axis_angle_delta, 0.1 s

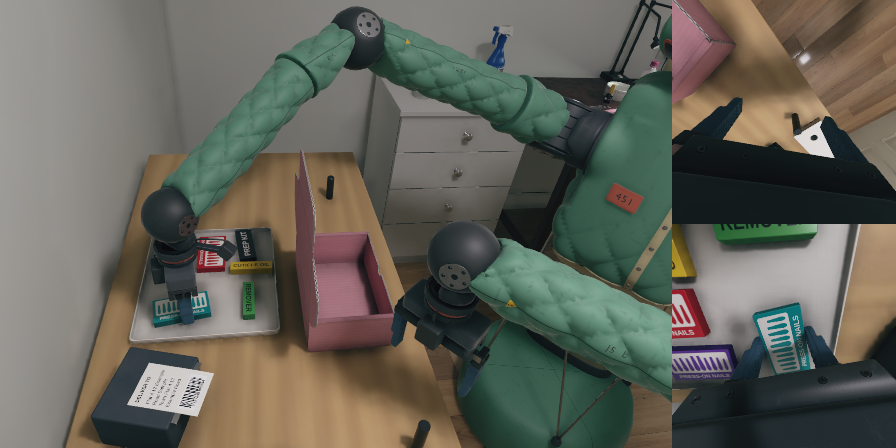R 933 -542 20, 0 0 -100, 48 88 0, 56. L 782 -122 119, 0 0 -100, 0 100 0, 110. Base. Camera 1224 34 702, -61 -50 -61, -67 73 8

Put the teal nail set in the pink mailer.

right position: 0.0 0.0 0.0; rotation: 0.34 0.92 0.22 0.1; gripper: 5.2
left position: 0.0 0.0 0.0; rotation: -0.51 0.86 0.07 0.1
base: 0.0 0.0 0.0
